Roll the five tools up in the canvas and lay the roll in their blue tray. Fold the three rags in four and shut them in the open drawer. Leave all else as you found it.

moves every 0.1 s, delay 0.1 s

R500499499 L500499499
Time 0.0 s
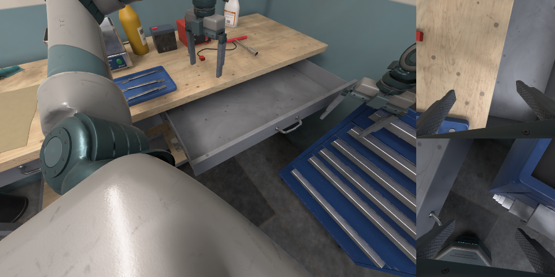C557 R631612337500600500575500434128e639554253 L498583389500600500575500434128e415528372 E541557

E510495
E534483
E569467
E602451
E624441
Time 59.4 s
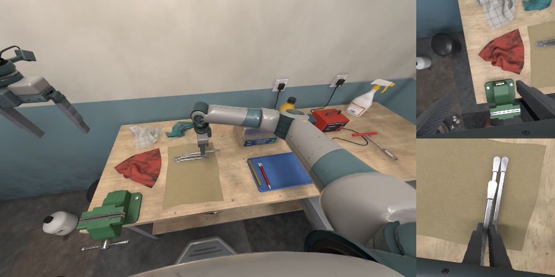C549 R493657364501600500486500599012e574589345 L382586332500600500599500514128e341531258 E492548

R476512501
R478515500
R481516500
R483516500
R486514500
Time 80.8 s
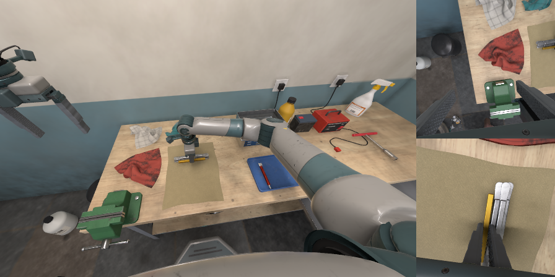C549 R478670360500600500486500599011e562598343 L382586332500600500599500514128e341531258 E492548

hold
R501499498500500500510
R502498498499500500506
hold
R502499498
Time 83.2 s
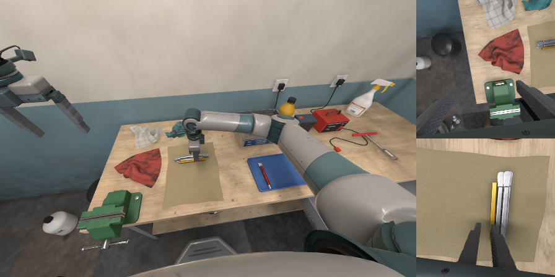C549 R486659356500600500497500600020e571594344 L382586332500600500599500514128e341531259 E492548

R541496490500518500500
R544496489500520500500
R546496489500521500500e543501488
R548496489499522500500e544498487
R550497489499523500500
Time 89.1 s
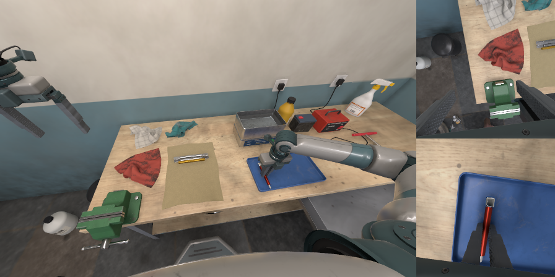C549 R574671338500600500599500515014e647588297 L382586332500600500599500514128e340531259 E492548

R500484500
R500481500
R500481500
R500482500
R499487500
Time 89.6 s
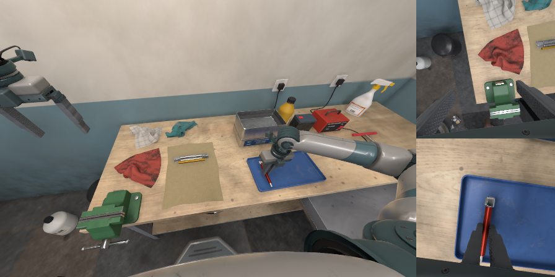C549 R574665338500600500599500515014e647586297 L382586332500600500599500514128e340531259 E492548

R498491501
R494494502500498500500
R491495503500495500500
R485496504500492500500
R481496505500490500500
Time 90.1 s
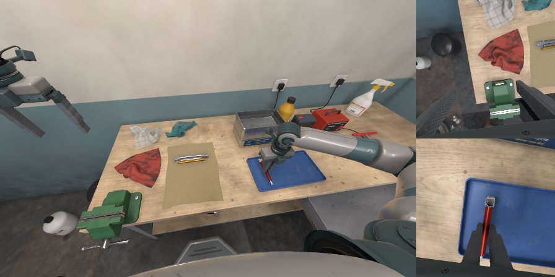C549 R572661339500600500598500517014e646585299 L382586332500600500599500514128e340531259 E492548

R476496506500488500500
R473496508500487500500
R469496509500485500500
R466497509500483500500
R462497509501481500500
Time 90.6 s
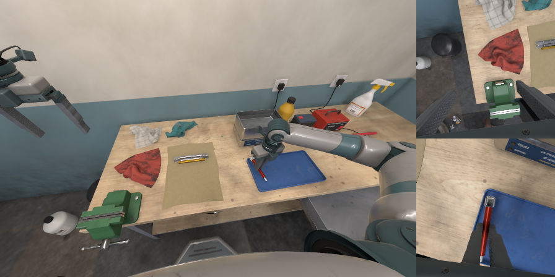C549 R564660342500600500595500532014e640589307 L382586332500600500599500514128e340531259 E492548

R460497510501479500500
R458497510501478500500e465507532
R456497511500477500500
R455497511500476500500
R453497512500475501500
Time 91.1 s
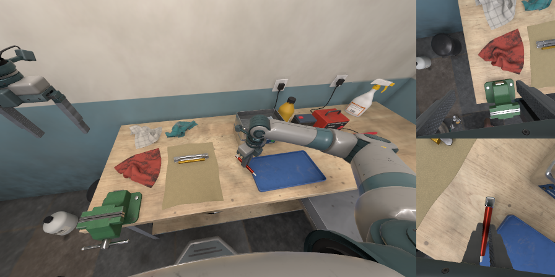C549 R546659347500600500580500560014e626593319 L382586332500600500599500514128e340531259 E492548

R452497512501475501500
R452498511501475501500
R452498511501476500500
R453498511500476500500
R453498511500477500500
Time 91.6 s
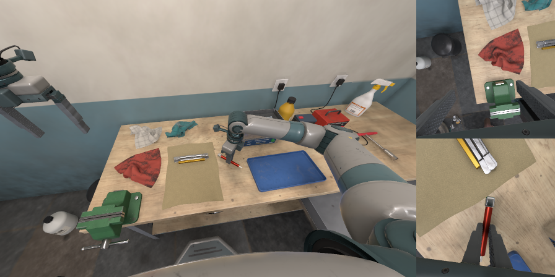C549 R526658352500600500554500584014e609595331 L382586332500600500599500514128e340531259 E492548

R454497511500477501500
R455498510501479501500
R457498509501480501500
R459498508501481500500
R462498508500482500500
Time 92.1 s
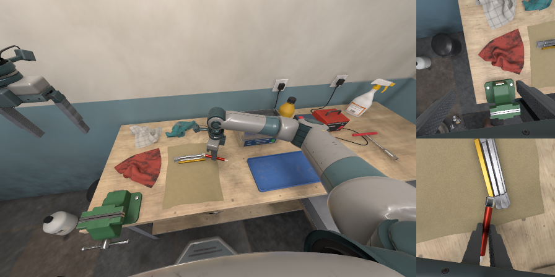C549 R507658357500600500524500597014e590595339 L382586332500600500599500514128e340531258 E492548

R465498507500484500500
R468498507501486501500
R471499505501489501500
R474499504501490501500e473495506
R477501503500492500500
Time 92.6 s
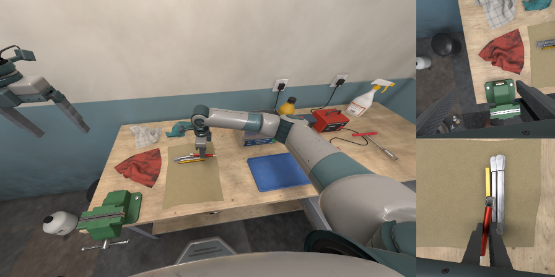C549 R492658360500600500501500600014e576593343 L382586332500600500599500514128e341531258 E492548

R479503502500493500500
R481508502500494500500
R483511501501495501500
R484514501501495501500
R486514501501495501500
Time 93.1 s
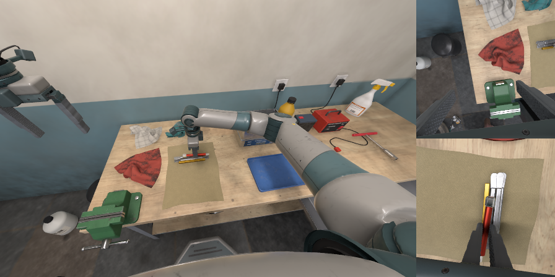C549 R483660362500600500491500600014e566593345 L382586332500600500599500514128e341531259 E492548

R488513501
R491510500500497500500
R495506500
hold
R500500499
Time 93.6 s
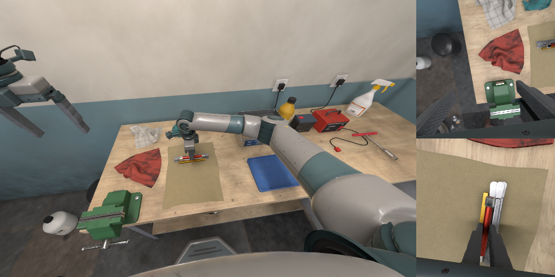C549 R478665362500600500486500599014e561595344 L382586332500600500599500514128e341531259 E492548

hold
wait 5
R502500499
R502501499
R502503499
R501505499
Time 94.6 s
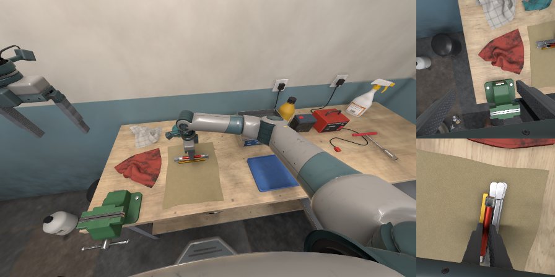C549 R477666362500600500486500599014e561596344 L382586332500600500599500514128e341531259 E492548

R501506499
R501505499
R501503499
R501499499
hold
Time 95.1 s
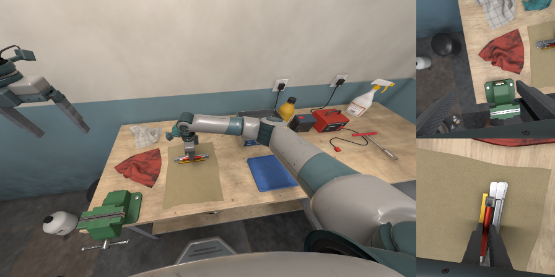C549 R477668362500600500486500599014e561597344 L382586332500600500599500514128e341531259 E492548

hold
hold
hold
hold
hold
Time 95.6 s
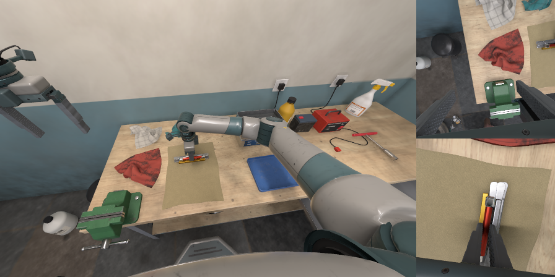C549 R477668362500600500486500599014e561597344 L382586332500600500599500514128e341531259 E492548

R501499499500500500510
R502498498500500500507
hold
hold
hold
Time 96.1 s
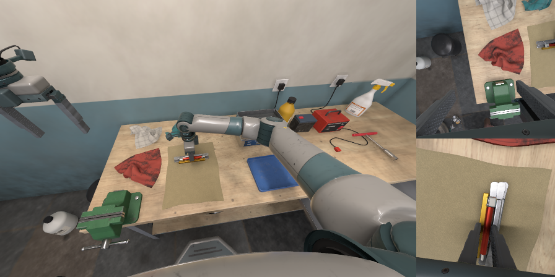C549 R477668362500600500486500599021e561596344 L382586332500600500599500514128e341531259 E492548

hold
hold
R501492500 L505504501500497500500
R501485500 L509509504500495500500
R501478501 L514515507500492500500
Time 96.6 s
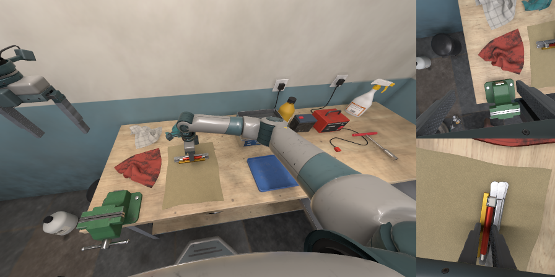C549 R478667362500600500486500599021e561596344 L382586332500600500599500514128e341531259 E492548

R502476501 L517518510500490500500
R503478502 L519520511500488500500
R503482502 L521522512500488500490
R504489502 L522523513500487500500
R504494503500500500503 L523523514501486500492
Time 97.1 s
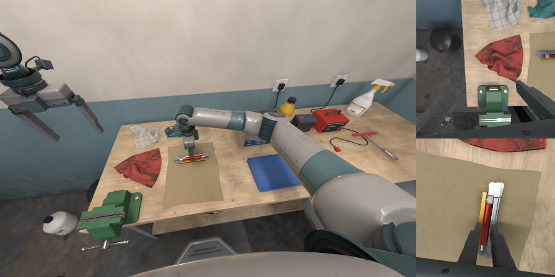C549 R478659363500600500486500599021e562592345 L388594336500600499596500528118e343531265 E492548

R506498505 L525524516501484500500
R507499508 L527525517501483500491e513500528
R508499509 L529527519500481500500
R509499511 L530527520500480500492
R510499512 L531528521500478500500
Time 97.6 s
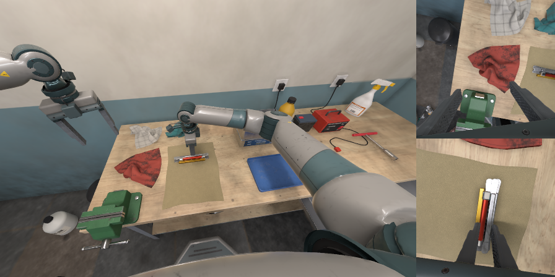C549 R480658365500600500486500599024e563591346 L398604343500600500587500550101e347532276 E492548

R511499513500500500503 L532529522501477500491
R511499513 L534530523501477500500
R511499514 L534530524501476500492
R512499514 L535531524501476500500e528507539
R513499515500500500503 L535531524501476500492e529510538
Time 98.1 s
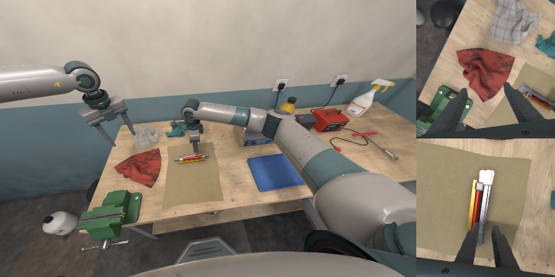C549 R484657371500600500486500599027e565590346 L411617353500600499566501575076e356534290 E492548

R513499515 L535531524501476500500e530511537
R513499515 L534531523501477500491
R512499515 L533531523501477500500
R512499515 L532531522501478500492
R511499514 L531530522501479500500
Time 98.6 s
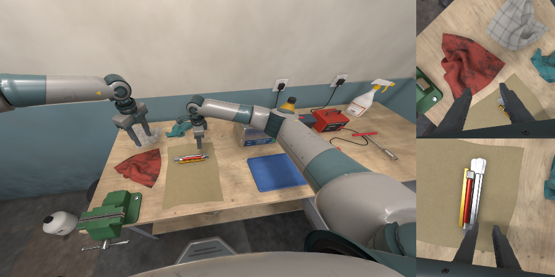C549 R488658377500600500486500599030e567589346 L425631363500600499537501593059e368539305 E492548

R511499513500500500503 L530530521501481499491
R510499512 L529529519501483499500
R510499511 L527529518501485500492
R508499510 L524527516501487500500
R507499508 L522527515501488500500
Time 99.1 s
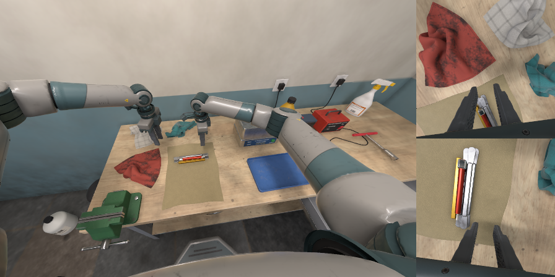C549 R492658383500600499486501599033e569588346 L437644372500600499510500599034e379547316 E492548

R506501507 L520527514501490500500e527517517
R505504506 L519527513501491500500e526519516
R504509505 L517527512500492500500e527519515
R504513505 L517527511500493500500e524521512
R503515504 L515526510501493500500e524522512
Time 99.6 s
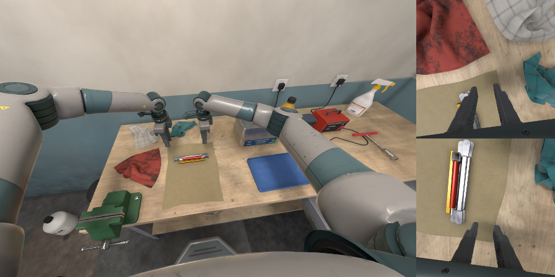C549 R495659387500600499486501599033e569588346 L445655378500600500495500600034e390554322 E492548

R504516503 L514524509501494500500
R503514503 L512520508501495500500
R502511502 L509515505
R501506501 L506509502501498500500
hold
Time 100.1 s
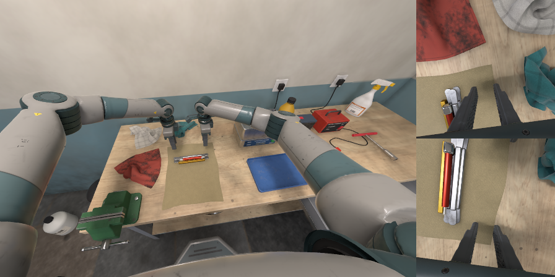C549 R496666389500600499486501599033e568591345 L451666382500600499487501599034e398562326 E492548

L501500500
hold
L500499499500500500500
hold
R501501499 L500501499
R501504498 L500504499
R501507497 L500507498
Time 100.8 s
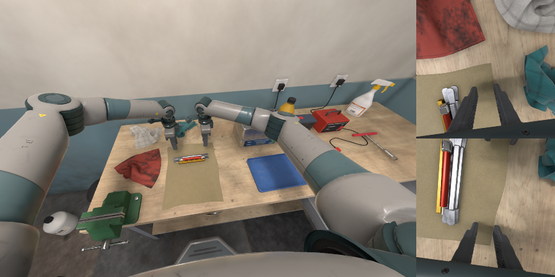C549 R496667389500600499486501599033e568591345 L451667383500600500486500599034e398563326 E492548

R501510496 L500510498
R501511496 L500511498
R500510496 L500510498
R500507497 L500507498
R500503498
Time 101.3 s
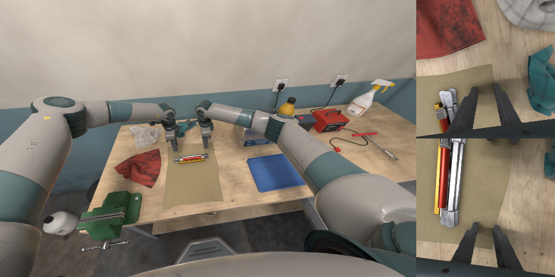C549 R496671388500600499486501599033e568594344 L451671382500600500486500599034e399566326 E492548

hold
L500499499
hold
hold
hold
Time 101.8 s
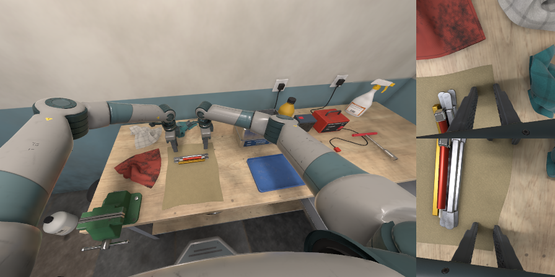C549 R496672388500600499486501599033e568594343 L451672382500600500486500599034e399566326 E492548

hold
L501498498
hold
hold
L500498498
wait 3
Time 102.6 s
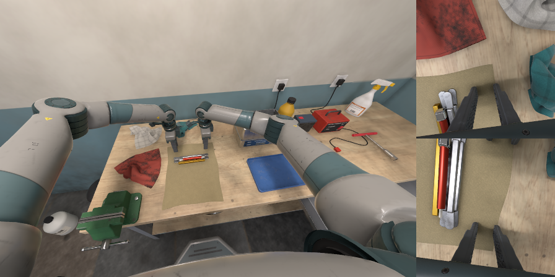C549 R496672388500600499486501599033e568594343 L451672382500600500486500599034e399566326 E492548

hold
L500500499
R500501499 L500501499
R500502499 L500502499
R500503498 L500503499
R500503498501500500503 L500503498
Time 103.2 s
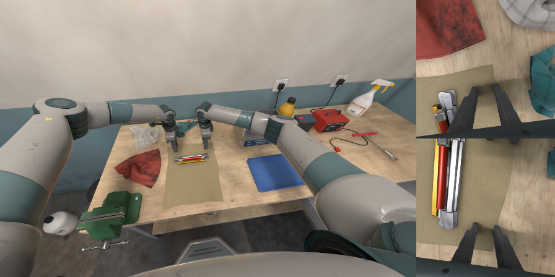C549 R496673388500600499486501599032e568594343 L451673382500600500486500599034e399566326 E492548

R500504498500500500503 L500504498
R500503499500500500497
hold
R500503498500500500496 L501503498499500500493
L501503497
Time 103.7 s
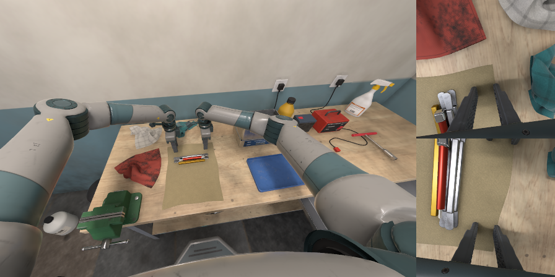C549 R496673388500600500486500599029e568595344 L451673383500600500486500599030e399567327 E492548

R501503496500500500495 L501503496500500500497
L501503495
R501503495499500500495 L500502495500500500494
R501502495 L500502494
R501503495499500500496 L500502495499500500497
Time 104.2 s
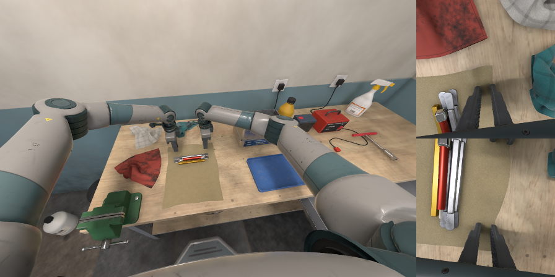C549 R496673388500600500486500599020e568595344 L451673382500600501486499599019e399566326 E492548

R501503495 L500502495
R501502495500500500495 L501502495499500500493
R502503494 L501502494
R502503494499500500497 L500503494500500500497
L500502494
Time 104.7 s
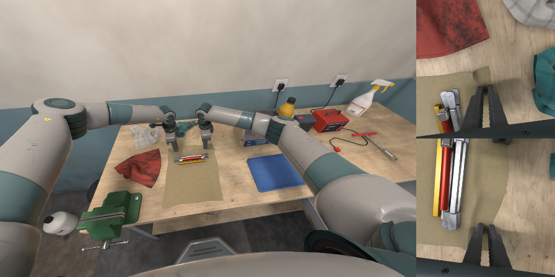C549 R496673386500600501486499599012e569595343 L452673381500600500486500599010e398566326 E492548

R501503495499500500497 L500502495500500500497
R501503495 L500503495
R501503495 L500503496
R502503495 L500502495
R502503495
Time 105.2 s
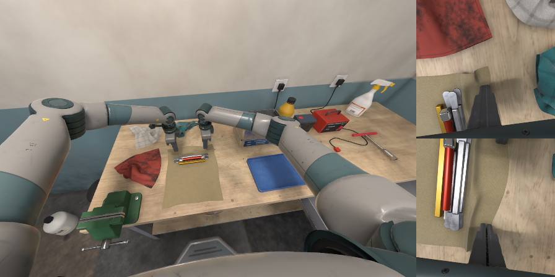C549 R496673385499600500486500599001e570595343 L452673380500600501486499599000e397566326 E492548

hold
L501503497
hold
hold
L500502497
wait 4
R501502498
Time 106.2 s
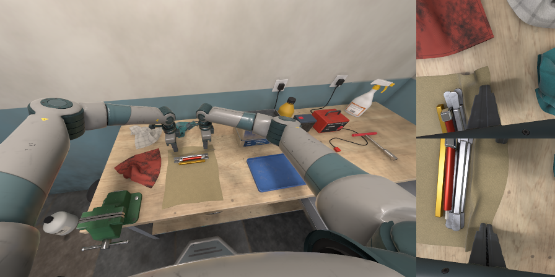C549 R496673385499600500486500599001e571596343 L452673379500600501486499599000e397566326 E492548

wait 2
L500501498
R501501499 L500501499
R500501500 L500501501
R500502502 L500501503
R500502504 L499502505
R500502507 L499501507
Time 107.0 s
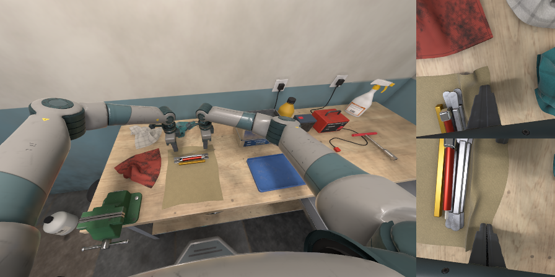C549 R496673385499600500485500599001e570595343 L452673379500600500486500599000e397566326 E492548

R499501508 L499501508
R499502508 L499502509
R499502508 L498502509
R500502507 L498502508
R500502506 L499501507
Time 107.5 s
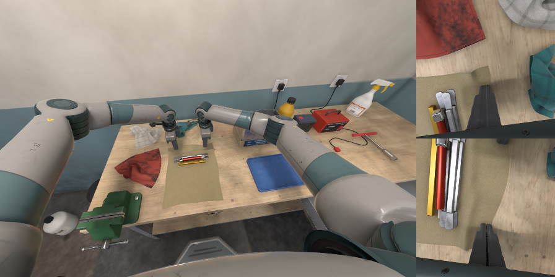C549 R496673389500600500485500599001e568595344 L451673383500600500486500599000e399567327 E492548

R499502505 L499502505
R499501504 L500502504
hold
hold
hold
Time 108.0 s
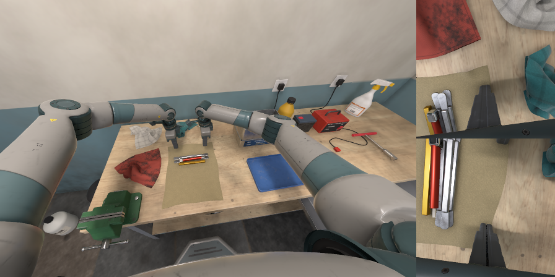C549 R495673391500600500485500599001e566595344 L451673385500600500486500599000e401568327 E492548

hold
hold
R501496499500503500508 L499496499500502500508
R502490499501506500513 L499490499500505500513
R502485500501509500500 L498485499500508500500
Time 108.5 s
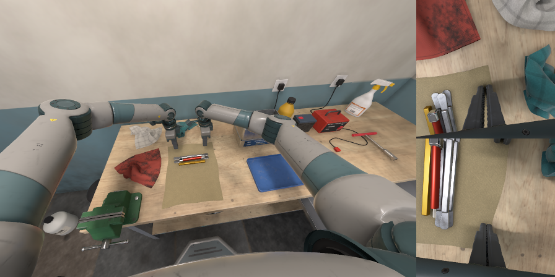C549 R495672390500600500487500599000e566594344 L451673385500600500487500599013e401568327 E492548

R502482499501511500517 L499482499500511500505
R502485498500512500500 L498485498500512500500
R503489499500513500503 L498489498500513500503
R503495500500514500500 L497495498500514500500
R503497500500516499504 L497497499500516500503
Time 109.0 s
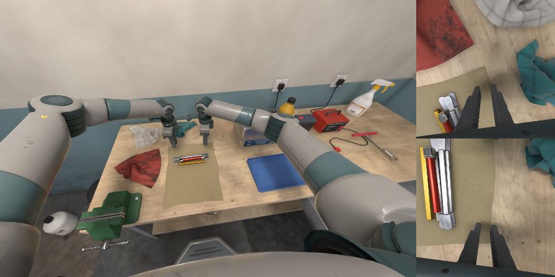C549 R496667391500600501503500600020e568593344 L450667385500600500503500600021e399564326 E492548

R503498500500518499500 L497498499500518500500
R503497500500519500503 L497498498500519500504
R504498500500520500500 L497498498500520500500
R504498500500521500503 L497498498500521500500
R504499500500523500500 L497498499500522500500
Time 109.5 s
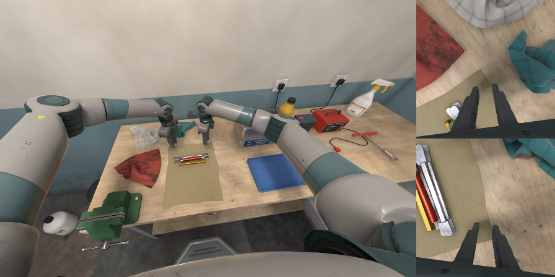C549 R498666391500600500529500596030e569594344 L449666385500600500529500596028e397564326 E492548

R504498500500524500504 L497498499500523500506
R504499500500524500500 L497498499500524500500
R503498500500524500503 L497498499500525500504
R503498500500524500500 L497498499501525500500
R503498500500524500503e499502500 L497498498501524500503
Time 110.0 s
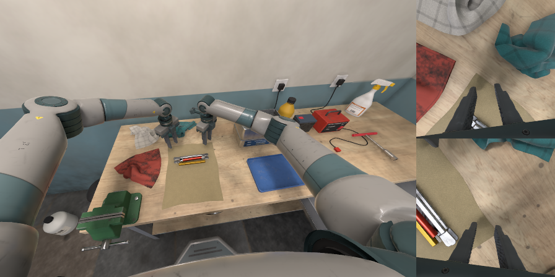C549 R499666391500600500560500580037e569596343 L447666385500600500560500580038e396564325 E492548

R503499500500524500500 L497499498500524500500
R503499500500524500504 L497499498500523500503
R503498500500523500500 L498498499500523500500
R503499500500522500503 L498499499500522500504e504500502
R502499499500520500500 L499499499500521500500
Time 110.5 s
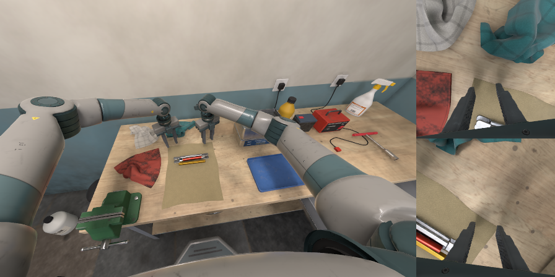C549 R500665392500600500584500555047e570596343 L446665385500600500583500556048e395564324 E492548

R502499499500519500503 L499499499500519501500
R501500499500518500500 L499499499500518500500
R501500499500517500500 L500499499500516500500
R500501499500516500500 L500501499500516500500
R500502499500515500500 L501502498500515500503
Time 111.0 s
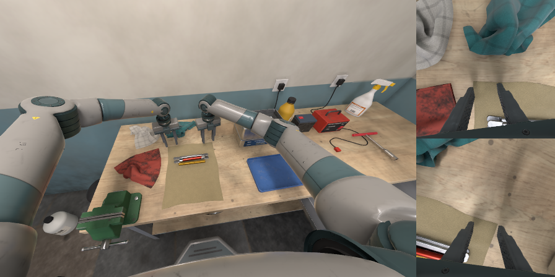C549 R500666392500600500594500533050e569598342 L445666385500600500594500533048e395564325 E492548

R499503499501513500500 L501504498500514500500
R500503499501511500500 L501503499501511500500
R500502498500507500500 L500502499501507500500
R500501498
hold
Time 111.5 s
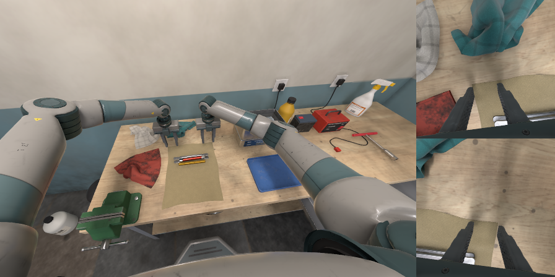C549 R500667392500600500599500515050e569600341 L446667385500600500599500515051e395565324 E492548

hold
L501499499
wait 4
R500502499 L501502499
R499505500 L501505499
R499509500 L502509499
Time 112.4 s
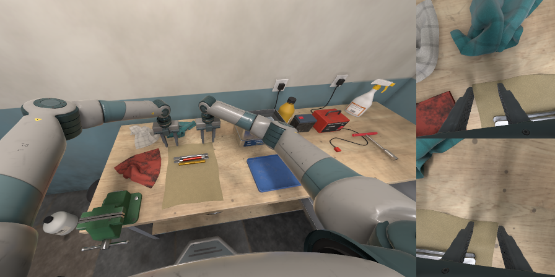C549 R500668392500600499599500514050e569600341 L446668385500600500599500515051e395565325 E492548

R499511500 L502511499
R499510499 L502511499
R499508499 L502509499
R499505499
hold
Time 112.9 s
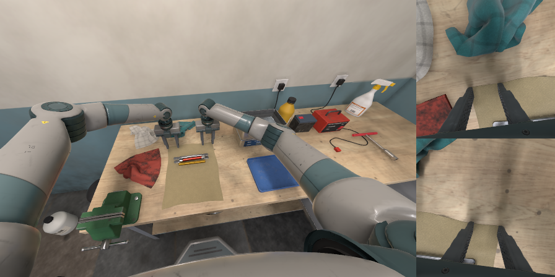C549 R500672392500600499599500514050e567602340 L446672385500600500599500515051e397568325 E492548

hold
L500500499500500500497
L500500499
hold
hold
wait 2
